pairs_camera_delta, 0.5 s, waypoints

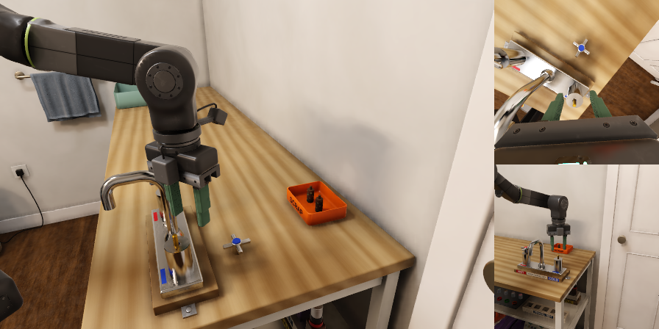R -96 80 523, 4 90 44, 84 21 -51, 50. Camera 1262, -5 -90 -44

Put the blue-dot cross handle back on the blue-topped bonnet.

position x=+74 y=+55 z=+101 rotation rx=-0.4 ry=-5.6 rz=-2.7
